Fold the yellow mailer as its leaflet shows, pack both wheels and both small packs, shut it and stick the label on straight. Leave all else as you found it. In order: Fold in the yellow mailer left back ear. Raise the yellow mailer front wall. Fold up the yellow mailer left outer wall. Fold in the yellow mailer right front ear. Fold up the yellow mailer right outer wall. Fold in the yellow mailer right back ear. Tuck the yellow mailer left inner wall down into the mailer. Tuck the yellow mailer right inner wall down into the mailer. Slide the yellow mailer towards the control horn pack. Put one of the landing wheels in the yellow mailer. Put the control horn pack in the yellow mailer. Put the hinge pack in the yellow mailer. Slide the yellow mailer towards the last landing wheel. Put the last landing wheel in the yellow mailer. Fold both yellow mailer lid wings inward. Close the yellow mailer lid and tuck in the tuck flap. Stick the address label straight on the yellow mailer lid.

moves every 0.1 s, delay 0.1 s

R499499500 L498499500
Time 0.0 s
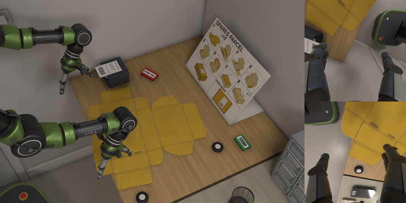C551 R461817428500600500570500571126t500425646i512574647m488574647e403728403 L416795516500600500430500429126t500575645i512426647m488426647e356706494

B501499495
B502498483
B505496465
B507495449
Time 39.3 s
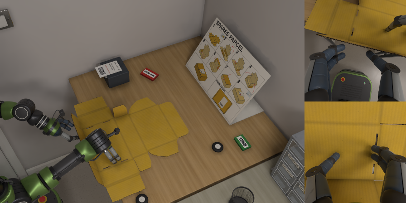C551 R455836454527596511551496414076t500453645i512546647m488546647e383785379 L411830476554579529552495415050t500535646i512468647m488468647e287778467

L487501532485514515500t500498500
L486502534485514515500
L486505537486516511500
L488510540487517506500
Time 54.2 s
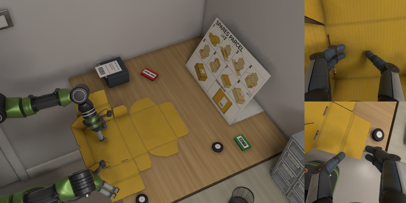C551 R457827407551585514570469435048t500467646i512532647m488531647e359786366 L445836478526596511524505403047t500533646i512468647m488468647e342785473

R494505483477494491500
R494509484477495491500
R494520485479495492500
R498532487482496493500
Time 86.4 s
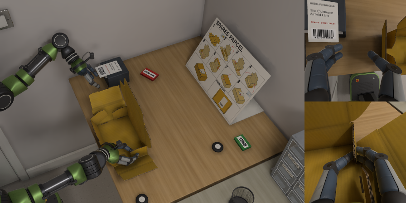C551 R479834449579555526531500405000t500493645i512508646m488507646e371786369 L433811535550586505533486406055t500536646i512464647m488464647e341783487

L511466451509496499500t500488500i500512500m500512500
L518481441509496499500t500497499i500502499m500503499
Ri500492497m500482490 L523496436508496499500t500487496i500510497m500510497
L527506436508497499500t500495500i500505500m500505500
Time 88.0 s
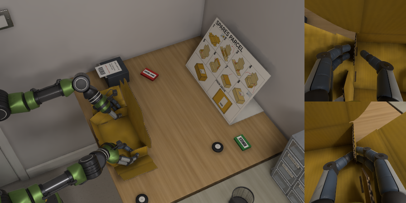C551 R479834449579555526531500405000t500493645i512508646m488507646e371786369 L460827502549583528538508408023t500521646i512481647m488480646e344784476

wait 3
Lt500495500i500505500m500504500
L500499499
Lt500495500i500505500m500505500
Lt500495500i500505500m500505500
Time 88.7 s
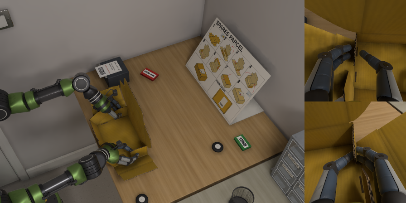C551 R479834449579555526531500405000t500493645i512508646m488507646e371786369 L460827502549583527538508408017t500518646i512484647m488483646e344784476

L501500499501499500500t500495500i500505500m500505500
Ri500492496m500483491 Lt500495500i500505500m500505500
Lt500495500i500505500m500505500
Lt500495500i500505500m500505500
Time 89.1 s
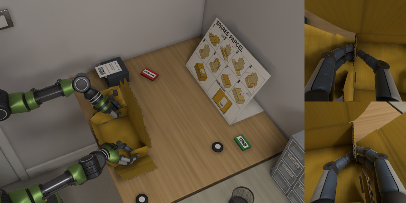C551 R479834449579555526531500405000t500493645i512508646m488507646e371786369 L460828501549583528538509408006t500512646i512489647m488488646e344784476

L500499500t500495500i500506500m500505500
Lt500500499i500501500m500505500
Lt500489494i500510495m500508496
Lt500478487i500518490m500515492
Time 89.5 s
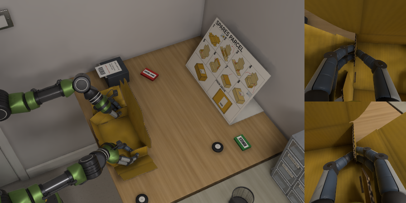C551 R479834449579555526531500405000t500493645i512508645m488507646e371786369 L460827501549582529539509408000t500509646i512491648m488492647e344784476

Lt500470480i500524486m500521487
Lt500471481
Lt500472482
Lt500473483
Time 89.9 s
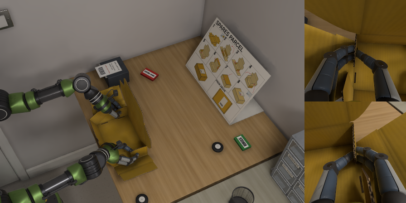C551 R479834449579555526531500405000t500493645i512508645m488507646e371786369 L461827502549582529539509408000t500507644i512493646m488494646e344784476

hold
hold
L499499499
hold
hold
R499499500500500500500
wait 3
R499499500
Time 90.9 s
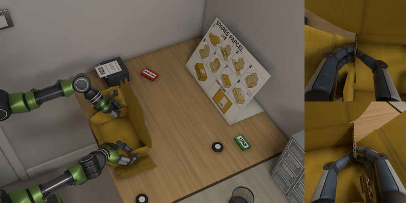C551 R479834449579555526531500405000t500493645i512508645m488507646e371786369 L461828502549583529539509408000t500507644i512493646m488494646e344784476

hold
hold
hold
hold
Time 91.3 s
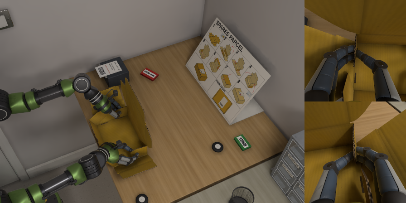C551 R479834449579555526531500405000t500493645i512508645m488507646e371786369 L461827502549583529539509408000t500507644i512493646m488494646e344784476

R500501499t500506497i500495498m500492496
R500503500t500499500i500499500m500499500
R500504500t500498500i500501500m500501500
Rt500497500i500503500m500503500
Rt500497500i500504500m500504500
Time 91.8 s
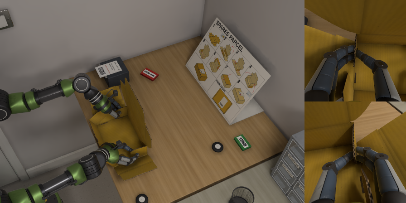C551 R479835449579555526531500405001t500490645i512509646m488508646e371786369 L460827501549583529539509408000t500507644i512493646m488494646e344784476

Rt500491500i500509500m500509500
Rt500490501i500509501m500513501
Rm500514501
Rt500495500m500513501
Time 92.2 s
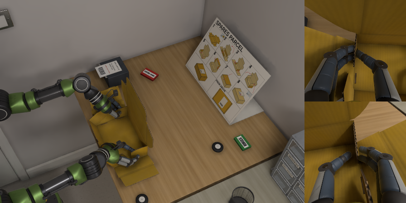C551 R479835449579555526531500405017t500482645i512517646m488515645e371786370 L461827502549583529539509408000t500507644i512493646m488494645e344784476

Ri500502500m500512501
hold
Rm500508502
R500498498500499502500
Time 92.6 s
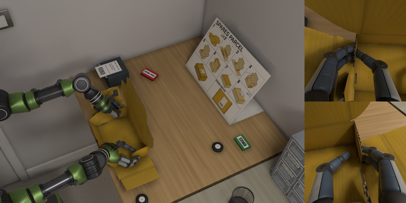C551 R479835449579555526531500405026t500478645i512520646m488522645e371786370 L461827501549583528538509408000t500507644i512493646m488494645e344784476

R501494497499497504500
R502491495497495507500m500506502 Lt500474484i500524486
R503488494496494508500m500505502
R504487494496493509500m500502502
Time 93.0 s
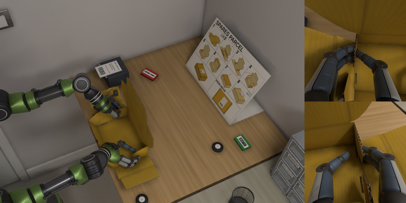C551 R480833449576559528534500406028t500478645i512521647m488526647e372786370 L461827501549583528538509408000t500507644i512493646m488494645e344784476

R504486495496493509500m500499501
R503488495497494508500m500494499
Rm500493498
Rm500495499
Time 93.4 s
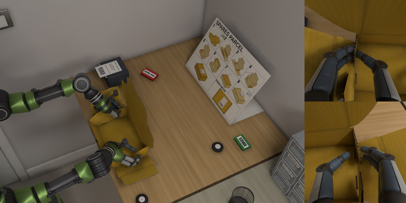C551 R481830447568567531541500409027t500478645i512521646m488525647e375786371 L461827501549583529538509408000t500507644i512493646m488494645e344784476

hold
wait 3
R499499500
R498498499
hold
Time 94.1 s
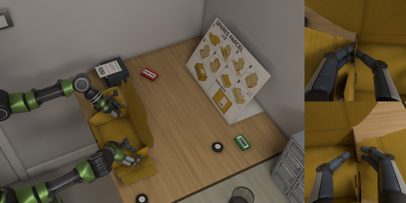C551 R481829447567568531542500409025t500478645i512521646m488521647e375786372 L461827501549583529538509408000t500507644i512493646m488494645e344784476

R498498499
hold
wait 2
R500499498500497500500t500504500i500495500m500494500
R500499496500494500500
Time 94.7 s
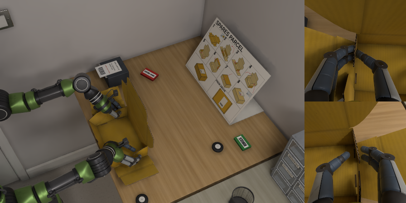C551 R480829447567568531542500409025t500478645i512521646m488521647e375786372 L461827501549583529538509408000t500507644i512493646m488494645e344784476

R500499496500493500500t500504500m500494500
R500499496500493500500t500504500i500495500m500494499
Rt500504500i500495500m500494500
Rt500504500i500495500m500495500
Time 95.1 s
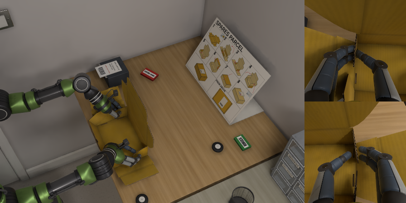C551 R480829446565568535548500412015t500483645i512515646m488514647e376786372 L461827501549583529538509408000t500507644i512493646m488494645e344784476

Rt500504500i500495500m500495500
Rt500504500i500495500m500494500
Rt500504500i500495500m500499500
Rt500504500i500495500
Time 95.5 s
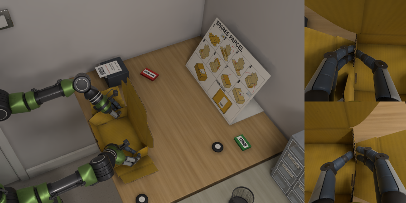C551 R481829445564568536549500413004t500488645i512510647m488509647e376786372 L461827501548583529538509408000t500507644i512493646m488494645e344784476

Rt500504500i500496500
R499500501500501500500t500505498i500495498m500494498
R498500503500505500500t500515492i500487493m500485494
R497501505500511500500t500525484i500478487m500477488
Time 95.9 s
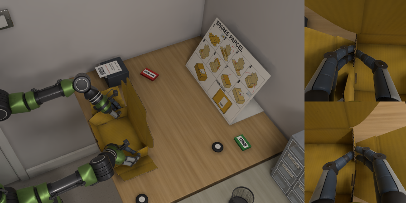C551 R481829445564568536549500413000t500491646i512507647m488508647e376786372 L461827501549583529538509408000t500507644i512493646m488494645e344784476

R495501507500515500500t500527482i500476486m500477487
R495500508500516500500
R496500506500512500500m500477487
Lt500475485i500525485m500522488
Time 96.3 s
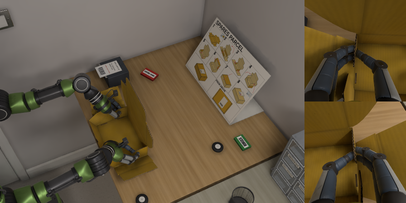C551 R480829447568568527537500407000t500493644i512506646m488506646e374786371 L460827501548583529538509408000t500507644i512493646m488494645e344784476

Rt500525484
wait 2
Lt500480490i500519490m500517492
L499498500t500493497i500507497m500506498
L499497499t500501500i500499500m500499500
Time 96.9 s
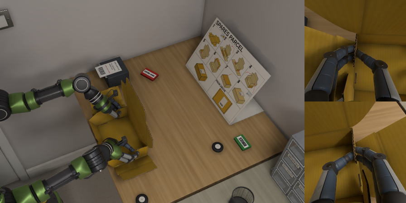C551 R479829448569568523532500405000t500493644i512506646m488506646e374786371 L460827501549583529539509408000t500507644i512493646m488494646e344784476

L498496499t500502500i500498500m500498500
L495491498t500503500i500497500m500497500
L492484496t500503499i500496499m500496499
L486471492t500513500i500488500m500488500
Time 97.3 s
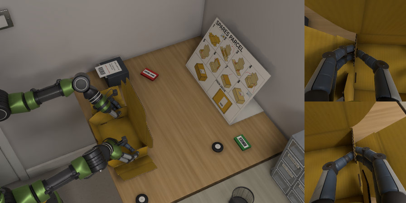C551 R479829448569568523532500405000t500493644i512506646m488506646e374786371 L460825501549583529538509408004t500511645i512489646m488490646e343784475

L479462488499499499500t500513501i500487500m500487501
L467462484498498497500t500511501m500489501
L456470481497495495500
L445483478495493492500
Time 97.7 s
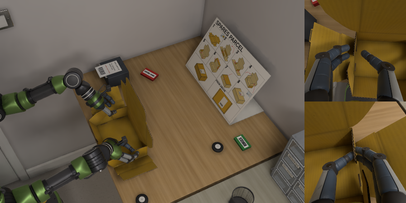C551 R479829448569568523532500405000t500493644i512506646m488506646e374786371 L451814497550582528540507409029t500524645i512477647m488478647e335786473

L439495476494491490500
L442508479493491489500m500499500
L452518483494491490500
L475525493496494493500
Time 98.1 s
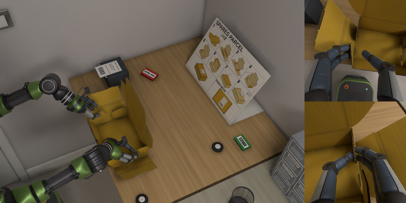C551 R479829448569568523532500405000t500493644i512506646m488506646e374786371 L435814490556578528548497412031t500525645i512476647m488476647e317786467

L497529501
L512529507
L517526508
L512517506
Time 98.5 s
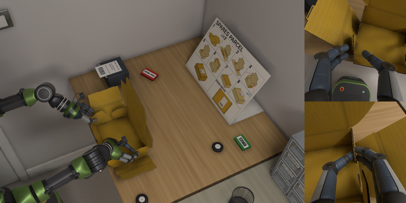C551 R479829448569568523532500405000t500493644i512506646m488506646e374786371 L433822490558576528551492414031t500525645i512476647m488476647e309785465

hold
hold
L500501500
hold
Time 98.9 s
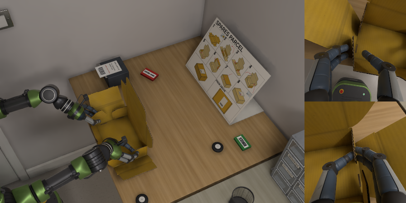C551 R479829448569568523532500405000t500492644i512506646m488506646e374786371 L436826492558576528551493414031t500525645i512476647m488476647e312785466

hold
Lt500495500i500505500m500505500
L500499499501502500500
L500499499502503500500t500495500i500505500m500505500
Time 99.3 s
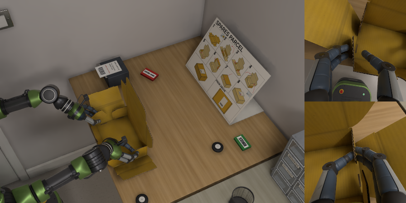C551 R479829448569568523532500405000t500492644i512506646m488506646e374786371 L436826492558577528551493414027t500522645i512478647m488478647e312785466

L500499499502503500500t500495500i500505500m500505500
L500500499502503500500t500495500i500505500m500505500
L500500499502503500500t500495500i500505500m500505500
L500500499502504500500t500495500i500505500m500505500
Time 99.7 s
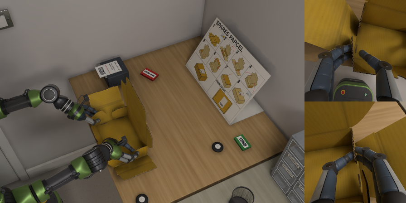C551 R479829448569568523532500405000t500492644i512506646m488506646e374786371 L436826491559576528548494413015t500516645i512484647m488484647e312785466

L500500499503504500500t500495500i500505500m500505500
L501500498t500495500i500505500m500505500
L501499498502503500500t500495500i500505500m500505500
L501499498502503499500t500495500i500506500m500505500
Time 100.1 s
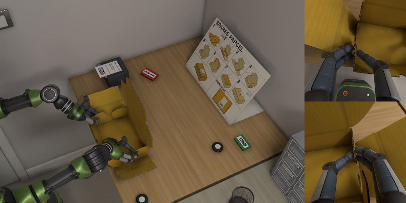C551 R479829448569568523532500405000t500492644i512506646m488506646e374786371 L436826491560575527545497411004t500510645i512489647m488489647e313785466

L500499499502504499500t500495500i500506500m500501500
L500500499503504500500t500495498i500504498m500505498
L501500499502504501500t500484491i500513493m500514493
L505501500499504507500t500474483i500521488m500522488
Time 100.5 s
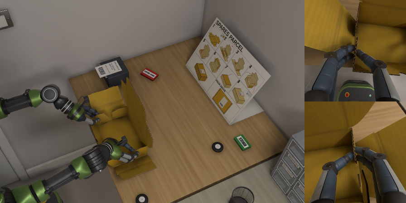C551 R479829448569568523532500405000t500492644i512506646m488506646e374786371 L437826491561574527541499409000t500508646i512492647m488491647e313785466

L508501502496505513500t500473481i500523487m500524487
L511501504493504519500t500473482i500523487m500525487
L512502505492502521500
L512504505491501522500t500474483
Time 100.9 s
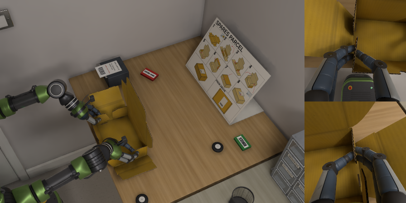C551 R479829448569568523532500405000t500493644i512506646m488506646e374786371 L440827491549585520537500407000t500506644i512493646m488492646e324786469

L512505505491500522500
L511506505490501522500
L510507504491502521500
L507505503493502516500
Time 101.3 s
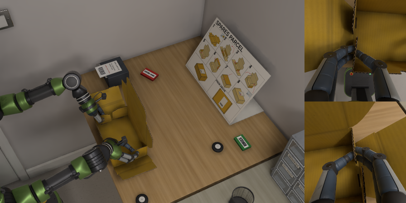C551 R479829448569568523532500405000t500492644i512506646m488506646e374786371 L443829493528596511536500407000t500506644i512493646m488492646e340785475

L504504501496501509500
hold
hold
hold
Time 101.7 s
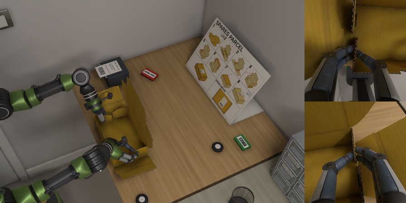C551 R479829448569568523532500405000t500492644i512506646m488506646e374786371 L444829493520598507535500406000t500506644i512493646m488492646e346784477

R499500501502500495500t500523487i500478488m500477488
R498501501504500490500t500520489i500480489m500480489
R497502501505501486500t500518491i500482491m500482491
R497502501506501484500t500516492i500483491m500483492
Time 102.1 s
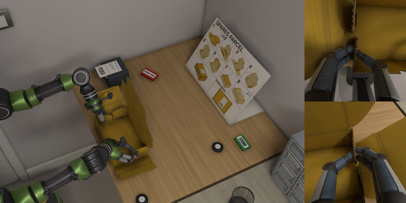C551 R479829448573564524532500405000t500492644i512506646m488506646e373786371 L444829493520598507535500406000t500506644i512493646m488492646e346784477

R498502501506501483500i500484492m500484493
R498502500505501483500t500515493m500485494
R498501500505501483500i500485492m500486494
R498501500505501484500t500514493
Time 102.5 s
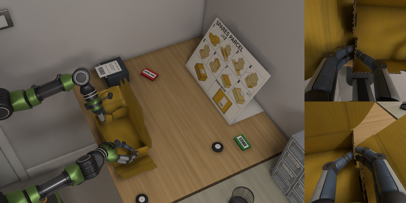C551 R479830448583549527530500405000t500491645i512506646m488506646e369786368 L444829493520598507535500406000t500506644i512493646m488492646e346784477

R498501499504501488500m500487494
hold
Rt500516491i500488494
hold
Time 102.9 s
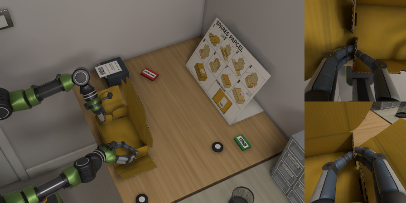C551 R479829448588540527530499404000t500491645i512505646m488505646e368786367 L444829493520598507535500406000t500506644i512493646m488492646e346783477

Rt500516492
hold
R497507500
hold
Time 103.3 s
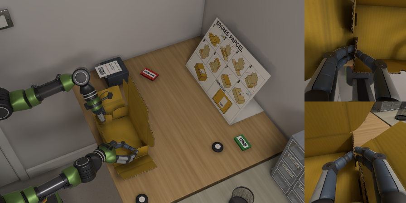C551 R479828448588539527530498405000t500491645i512506646m488505646e368786367 L444829493520598507535500406000t500506644i512493646m488492646e346784477

Lt500486493i500512495m500513494
R497507500503501499500 L499502500t500499500i500501500m500501500
R497507499502501500500 Lt500501500i500499500m500499500
R497507499502500500500 L499501499t500502500i500497500m500497500
R497506500502500500500 L499498499t500503500i500497500m500496500
R497506500 L498491498t500508500i500492500m500492500
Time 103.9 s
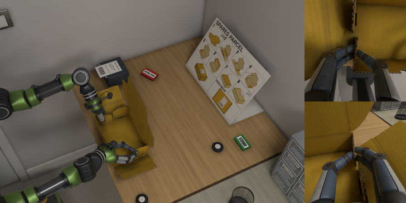C551 R479829448588540526530498405000t500491645i512506646m488505646e368786367 L444829493520598507535500406002t500509645i512491646m488490647e346784477

L496478498t500519500i500484500m500485500
R497505500504499499500 L492464499500500499500t500524500i500477500m500478500
L489454505500500495500t500526500i500474500m500475500
R497504500503499498500 L487450516500500489500m500481500
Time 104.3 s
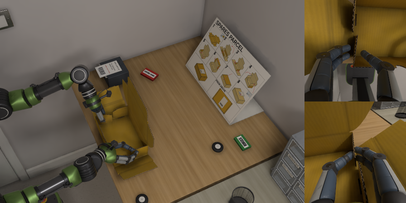C551 R479829448587542526529498404000t500491645i512506646m488506646e368786367 L443824493520598507535499406032t500525645i512477646m488476647e345784477

L486452528499500484500t500510500i500489500
L486456539499500480500
L484465548500500480500
L482476556501499483500
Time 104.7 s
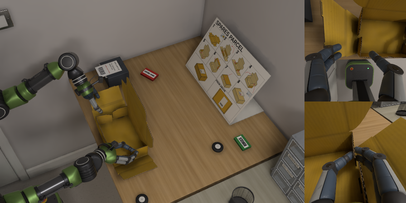C551 R479829448586543526529500404000t500491645i512505646m488506646e368786367 L439808500534594506535493406067t500543645i512459646m488458647e340785477

L481488561502499488500i500499500
L480498564502499493500
L482509562502499497500
L487521556
